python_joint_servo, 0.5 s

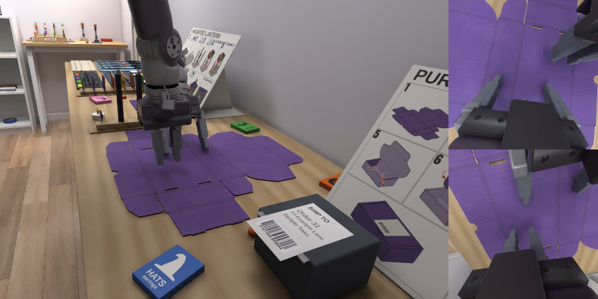R joints -25 49 21 92 -5 15 -60, 430 -22 39, 6 0 -100, 100 1 6, 26. L joints -2 58 30 68 59 39 -139, 496 54 20, 1 -53 -84, -100 -1 0, 89. Torso joints 811. Base. Camera 267 -589 318, 42 81 -40, 90 -44 6
right.servo_j([-0.436, 0.855, 0.374, 1.606, -0.095, 0.259, -1.049])
right.gripper.move(0.026)
left.servo_j([-0.037, 1.009, 0.521, 1.190, 1.026, 0.674, -2.424])
left.gripper.move(0.089)
torso.move(0.811)
base.move(0.000, 0.000, 0.000)

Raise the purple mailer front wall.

right.servo_j([-0.462, 0.750, 0.404, 1.712, -0.113, 0.229, -1.004])
right.gripper.move(0.032)
left.servo_j([-0.044, 1.050, 0.514, 1.164, 1.015, 0.668, -2.415])
left.gripper.move(0.090)
torso.move(0.810)
